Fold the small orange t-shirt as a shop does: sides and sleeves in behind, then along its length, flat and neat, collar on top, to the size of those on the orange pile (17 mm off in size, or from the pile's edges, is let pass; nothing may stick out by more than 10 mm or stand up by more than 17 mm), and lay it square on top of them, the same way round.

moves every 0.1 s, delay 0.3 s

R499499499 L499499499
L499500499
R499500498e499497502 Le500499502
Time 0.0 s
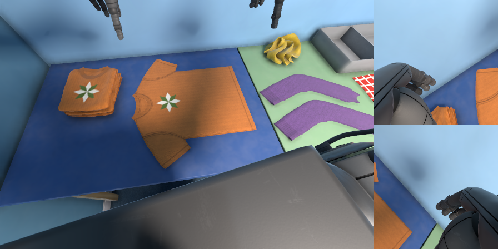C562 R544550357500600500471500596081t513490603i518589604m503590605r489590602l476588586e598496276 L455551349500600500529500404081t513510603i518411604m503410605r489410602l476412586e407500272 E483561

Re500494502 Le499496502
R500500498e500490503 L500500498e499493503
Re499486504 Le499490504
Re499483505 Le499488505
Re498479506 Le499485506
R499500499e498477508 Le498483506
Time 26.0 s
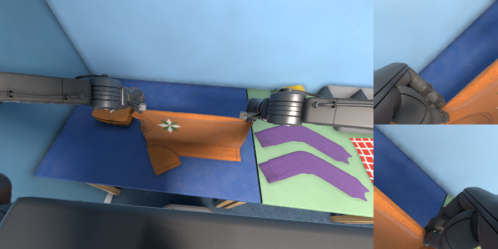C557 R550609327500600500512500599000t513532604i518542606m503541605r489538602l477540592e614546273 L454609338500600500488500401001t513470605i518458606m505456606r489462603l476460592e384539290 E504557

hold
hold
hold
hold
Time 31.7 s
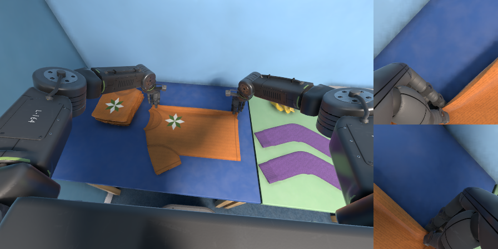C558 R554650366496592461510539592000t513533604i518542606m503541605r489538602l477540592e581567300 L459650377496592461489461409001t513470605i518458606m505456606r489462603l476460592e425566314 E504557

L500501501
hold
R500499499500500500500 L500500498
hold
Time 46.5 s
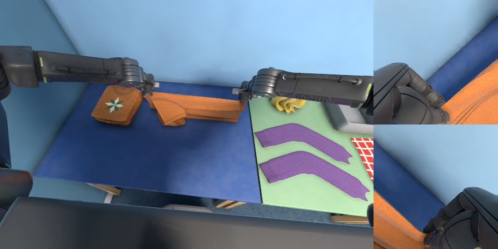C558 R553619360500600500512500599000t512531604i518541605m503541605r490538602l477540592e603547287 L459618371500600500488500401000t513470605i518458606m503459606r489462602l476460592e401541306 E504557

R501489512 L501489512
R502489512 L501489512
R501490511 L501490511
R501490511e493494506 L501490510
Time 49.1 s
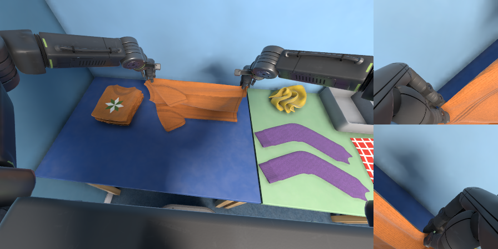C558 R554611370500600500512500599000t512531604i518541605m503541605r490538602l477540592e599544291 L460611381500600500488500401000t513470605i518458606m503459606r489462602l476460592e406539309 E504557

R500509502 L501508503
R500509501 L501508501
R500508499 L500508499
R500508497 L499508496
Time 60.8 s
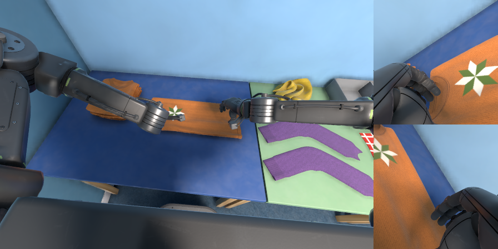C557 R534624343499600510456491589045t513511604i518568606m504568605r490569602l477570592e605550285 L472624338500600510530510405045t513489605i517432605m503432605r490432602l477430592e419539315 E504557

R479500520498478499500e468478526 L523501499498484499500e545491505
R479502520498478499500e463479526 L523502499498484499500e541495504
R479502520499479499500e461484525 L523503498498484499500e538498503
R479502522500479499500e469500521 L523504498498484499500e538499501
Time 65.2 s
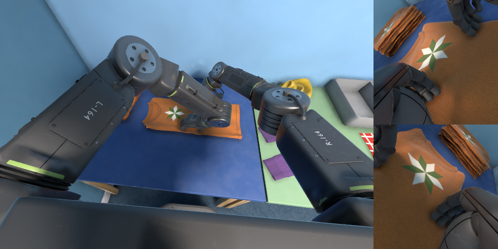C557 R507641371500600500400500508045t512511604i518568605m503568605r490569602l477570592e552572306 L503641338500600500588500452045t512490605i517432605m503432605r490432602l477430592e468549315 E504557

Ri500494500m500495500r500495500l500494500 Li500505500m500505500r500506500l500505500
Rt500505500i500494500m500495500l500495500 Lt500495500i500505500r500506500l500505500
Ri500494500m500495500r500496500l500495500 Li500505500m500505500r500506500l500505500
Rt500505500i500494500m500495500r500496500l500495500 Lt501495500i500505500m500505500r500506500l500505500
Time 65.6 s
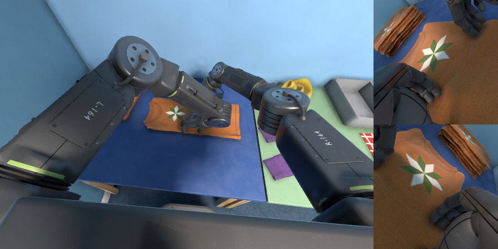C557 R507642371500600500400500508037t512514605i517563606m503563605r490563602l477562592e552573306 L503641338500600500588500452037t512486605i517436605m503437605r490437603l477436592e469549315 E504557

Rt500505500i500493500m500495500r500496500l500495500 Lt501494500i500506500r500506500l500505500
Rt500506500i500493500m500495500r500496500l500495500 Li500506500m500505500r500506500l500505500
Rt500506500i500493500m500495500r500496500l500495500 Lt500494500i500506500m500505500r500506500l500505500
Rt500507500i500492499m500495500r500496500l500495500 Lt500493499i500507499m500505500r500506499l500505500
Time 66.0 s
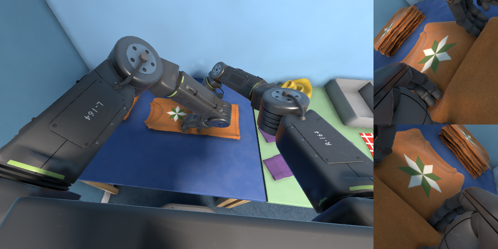C557 R507642371500600500400500508028t512517605i518557606m503557605r490557602l477555592e552573306 L503641338500600500588500452030t512484605i517440606m503442605r490445603l477443592e469549315 E504557

Rt500507500i500491499m500495500r500496500l500495500 Lt500493500i500507500m500505500r500506499l500505500
Rt500508499i500492499m500495500r500496500l500495500 Lt500493500i500507500m500505500r500506500l500505500
Rt500509499i500493499m500495500r500496500l501495500 Lt500494500i500506500m500505500l501505500
Rt500505499i500492499m500495500r500496500l501495500 Lt500492499i500508499m500506500r500505500l501505500
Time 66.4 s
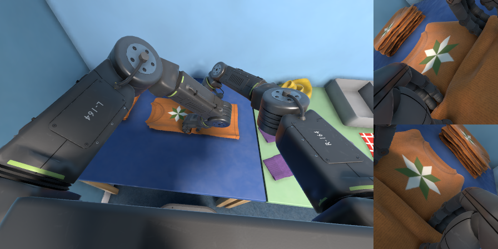C557 R507642371500600500400500508017t512521605i518550606m503552605r490553602l476549592e552573307 L503641338500600500588500452020t512479605i518446606m503447605r490452602l476449592e469549315 E504557

Ri500492498m500494500r500496500l500495500 Lt500491499i500509499m500506500r500506499l500505500
Ri500497499m500494499r500496500l500496500 Lt500496499i500508499m500506500l500505500
Rm500494499r500496500 Li500508498m500507499l500504500
Rm500494499r500495500 Li500507498m500507499
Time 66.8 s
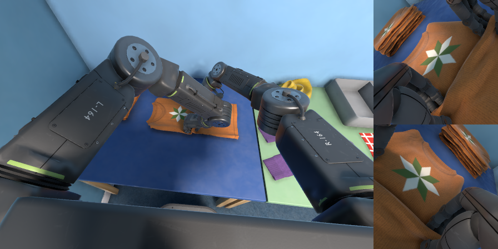C557 R507641371500600500400500508010t512524605i518545606m503547606r490548602l477543592e552572307 L503641338500600500588500452011t512476605i518452606m503452606r490458603l477455592e469549315 E504557

Rt501507498i499498499m500497499r500495500 Lt501486496i499508497m501504498
Rt502523493i499490496m501495497r500495500 Lt503471489i498514494m501506496
Rt504536484i498483492m501491494 Lt506459479i497521489m501509494
Rt506541478i497479489m501489494 Lt506459477i497522488m501510494
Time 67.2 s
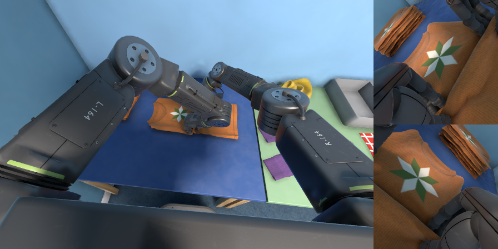C557 R507641371500600500400500508008t512523605i518544606m503543606r490542602l477540592e552572307 L503641338500600500588500452006t512476605i518458606m503458606r490462602l477460592e469549315 E504557

Lr500501500
Ri497478488m501488493 Lt506460477i497523487m503511494
Rt506539477i497477488
Rt506540477m502487493 Li496524487
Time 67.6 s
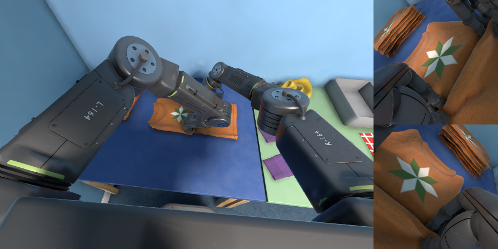C557 R507642371500600500400500508003t513527605i518543606m503543606r489540603l477540592e552572306 L503641338500600500588500452001t512472605i518458606m501458605r489461602l477460592e468549315 E504557

R500499499 L499499499m503512494
R500497499 L499497499
R500494499i497476487 L499494500t506459477
R500491499m502486493 L499491499t506459476
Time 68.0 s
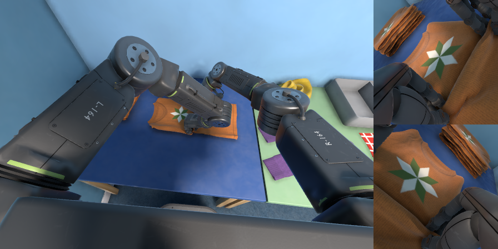C557 R507642371500600500400500508003t513528605i518543606m503543606r489540603l477540592e552572307 L503641338500600500588500452001t512471605i518458606m502458605r489461602l477460592e468549315 E504557

R500488498t506540477 L499488499m502513493
R499486498 L499486498e499489500
R499484498 L499485499e500485499
R499484498m502486492 L499485499e501486499
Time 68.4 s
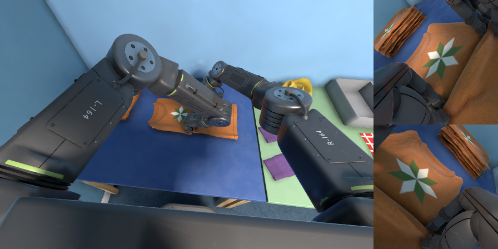C558 R507640371500600500400500508002t513528605i518543606m503542606r489540603l477540592e554571306 L503640337500600500588500452001t512471605i518458605m502457606r489461603l477460592e468547315 E504557

R499483498 L499485499e501487499
R499483498 L499484499e499486499
R499483499t506541476 L498483499e499486499
R499483499 L498482499e497485499
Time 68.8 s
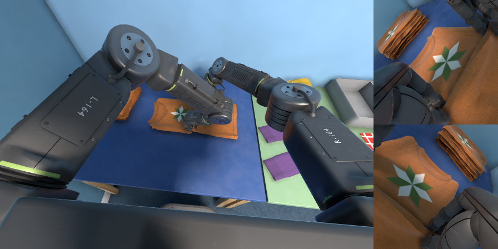C558 R507636371500600500400500508002t513528605i518543606m503542606r489540603l477540592e557568307 L503635337500600500588500452001t513471605i519458605m504457606r489461603l477460592e468543315 E504557

R499482499 L498482499e498486499
R499482499 L499482499e499485498
R499482498 L499483499
R499483498 L499483499
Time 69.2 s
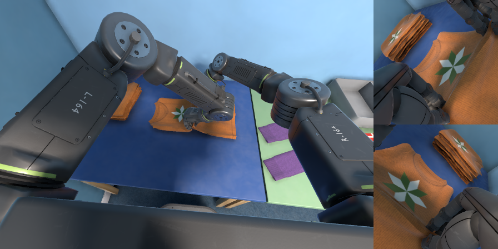C558 R506631371500600500400500508002t513528605i518543606m503542606r489540603l477540592e559565307 L502630337500600500588500452001t513471605i519458605m504457606r489461603l477460592e467538314 E504557

R500483499 L499484499
R499484499 L499484499e498488498
R499484499 L499485499e500487497
R499485499 L499485499e500487497
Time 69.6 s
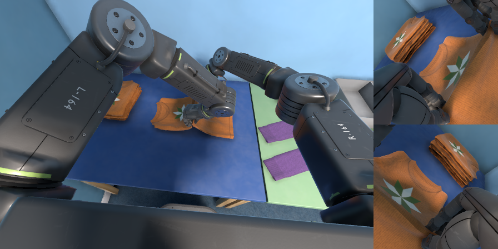C558 R506626371500600500400500508002t513528605i518543606m503542606r489540603l477540592e561562307 L502625338500600500588500452001t513471605i519458605m504457606r489461603l477460592e466533314 E504557

R499486498 L499486499e500489497
R500487498 L499487499e499491498
R500489499 L499489499e499492498
R500490499 L499491499e500493498
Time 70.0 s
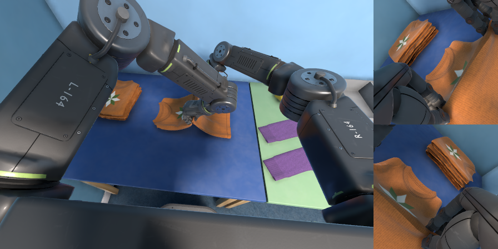C558 R506621371500600500400500508002t513528605i518543606m503542606r489540603l477540592e562560308 L502621338500600500588500452001t513471605i519458605m504457606r489461603l477460592e466529313 E504557

Le500496499
hold
L500498498
hold
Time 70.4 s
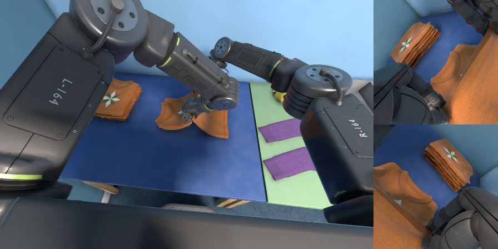C558 R506618371500600500400500508002t513528605i518543606m503542606r489540603l477540592e563558308 L502618338500600500588500452001t513471605i519458605m504457606r489461603l477460592e466526312 E504557

hold
L499499499
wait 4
R499498499 L499499499
R499494498e496494501 L499495499e499497500
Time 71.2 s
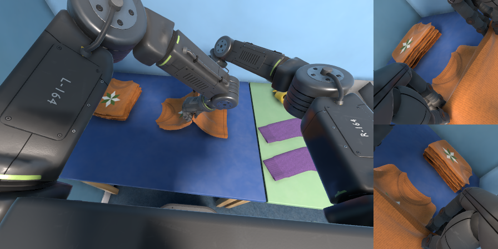C558 R506618371500600500400500508002t513528605i518543606m503542606r489540603l477540592e563558308 L502617337500600500588500452001t513471605i519458605m504457606r489461603l477460592e466526312 E504557

R499488498e496488501 L499488499e499491500
R499479498e497480501 L499479499e499482500
R500471499e498474501 L499471499e499475500
R500466499e498471501 L499467499e498471500
R500466499e498471500 L499467499e499471500
R499468498e497472500 L499469499e499472500
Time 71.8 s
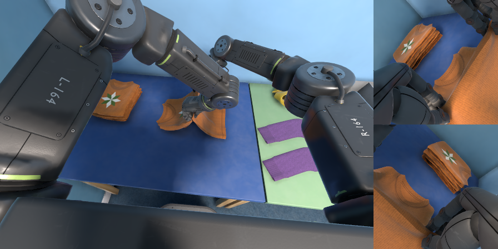C558 R506617371500600500400500508002t513528605i518543606m503542606r489540603l477540592e563556308 L502617337500600500588500452001t513471605i519458605m504457606r489461603l477460592e466525312 E504557

R499470498e497473500 L499470499e500473501
R499471498e497473500 L500471499e500473501
R500470498e497472500 L500470499e500472501
R500469498e496471500 L500469499e501471500
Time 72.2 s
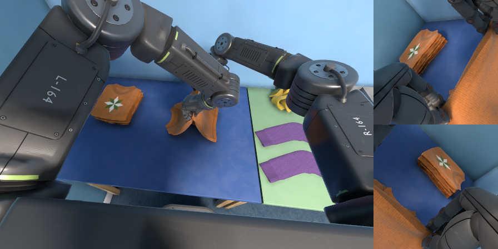C558 R506615371500600500400500508002t513528605i518543606m503542606r489540603l477540592e563555308 L502615338500600500588500452001t513471605i519458605m504457606r489461603l477460592e465524312 E504557

R500468498e496470501 L499468499e500470500
R500469498e496470501 L499469499e500470500
R499471499e496472501 L499471499e500472501
R499475499e495475500 L499475499e501475501
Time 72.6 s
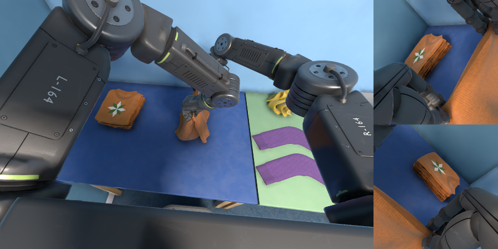C558 R506616371500600500400500508002t513528605i518543606m503542606r489540603l477540592e564555308 L502616338500600500588500452001t513471605i519458605m504457606r489461603l477460592e465524312 E504557

R499483499e495483500 L499483499e502483501
hold
hold
hold
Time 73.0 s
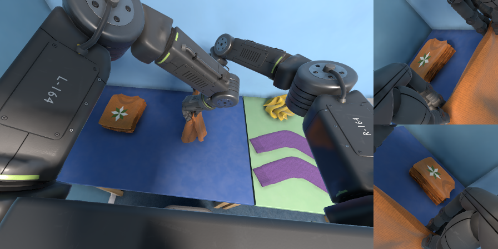C558 R506616371500600500400500508002t513528605i518543606m503542606r489540603l477540592e563556308 L502616338500600500588500452001t513471605i519458606m504457606r489461603l477460592e466525312 E504557

hold
R500498498
hold
hold
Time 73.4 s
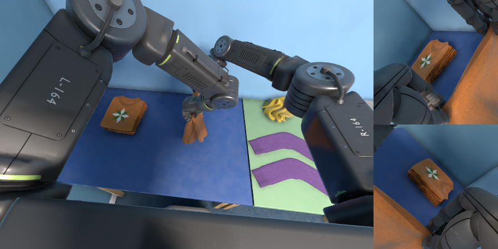C558 R506617371500600500400500508002t513528605i518543606m503542606r489540603l477540592e563557308 L502617338500600500588500452001t513471605i519458606m504457606r489461603l477460592e466526312 E504557

hold
hold
hold
hold
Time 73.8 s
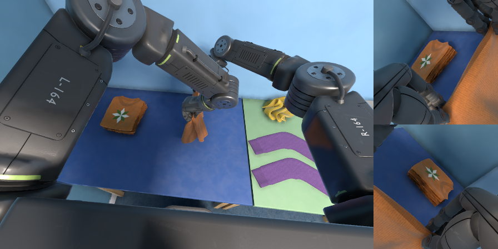C558 R506617371500600500400500508002t513528605i518543606m503542606r489540603l477540592e563557308 L502617338500600500588500452001t513471605i519458606m504457606r489461603l477460592e466526312 E504557

hold
hold
hold
hold
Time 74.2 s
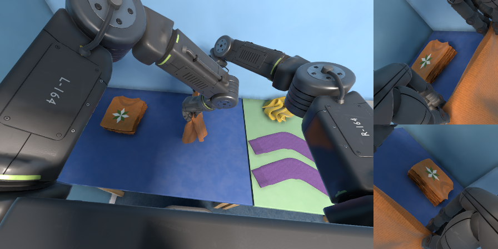C558 R506617371500600500400500508002t513528605i518543606m503542606r489540603l477540592e563557308 L502617338500600500588500452001t513471605i519458606m504457606r489461603l477460592e466526312 E504557

hold
hold
hold
hold
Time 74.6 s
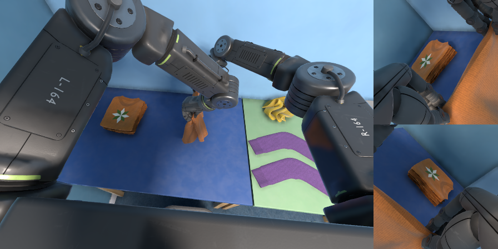C558 R506617371500600500400500508002t513528605i518543606m503542606r489540603l477540592e563557308 L502617338500600500588500452001t513471605i519458606m504457606r489461603l477460592e466526312 E504557

hold
R501498498500502500500 L498499499500502500500
R501498498500504500500 L497498499500504500500
R502497498500506500500 L495497499500506500500e491500503
R502497497500507500500 L494497499500508501500e489502504
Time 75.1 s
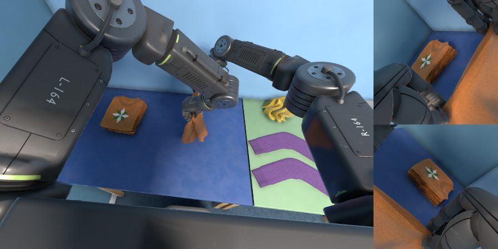C558 R506617371500600500400500508002t513528605i518543606m503542606r489540603l477540592e563557308 L502617338500600500588500452001t513471605i519458606m504457606r489461603l477460592e466526312 E504557

R503496497501509501500 L492497499500509501500e487501504
R504497496500510501500 L492497500500510501500e487499503
R504496497500511501500 L491496500500511501500e486499503
R505496497500511501500 L492496500501512501500e485498503
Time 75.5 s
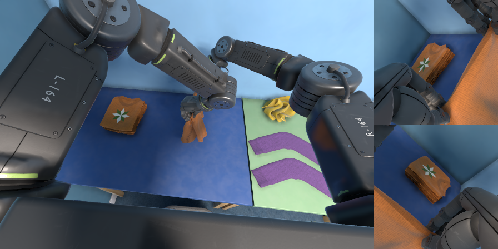C558 R507617371499600500401499515002t513528605i518543606m503542606r489540603l477540592e566556307 L500616338499600500584501446001t513471605i519458606m504457606r489461603l477460592e463526313 E504557

R504495496501512501500 L491496500501513501500
R505496495501512501500 L490496501501513500500
R505495495501513501500 L489495501500514501500e490488498
R505495495500514501500 L489495502500514501500e491487497
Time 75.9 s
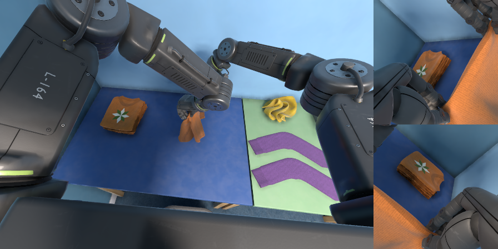C558 R508616370498600500404498527002t512528605i518543606m503542606r489540603l477540592e571554306 L498616338498600501577502436001t513471605i519458606m504457606r489461602l477460592e459525313 E504557

R505495495500514501500 L489495502500515501500e492486496
R505495494500515501500 L489495503501516501500e487490498
R505494494501515501500 L488495503501516501500e481494500
R505494493501516501500 L488494504501516501500e479496501
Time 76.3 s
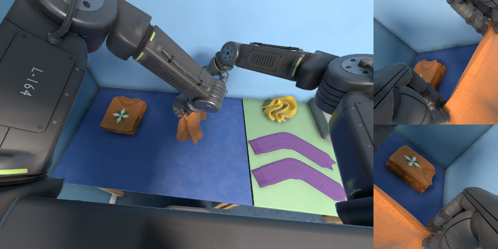C558 R510615369497600501408497540002t512528605i518543606m503543607r489540603l477540592e576550305 L495614339497600501566503425001t513471605i519458606m504457606r489461602l477460592e456521313 E504557

R504494492501517501500 L488495504501517501500
R504494492501517501500 L488495504501518501500
R504494491501517501500 L488494505501518501500e475498500
R504494491501517501500e497472497 L489494505501518501500e471502501
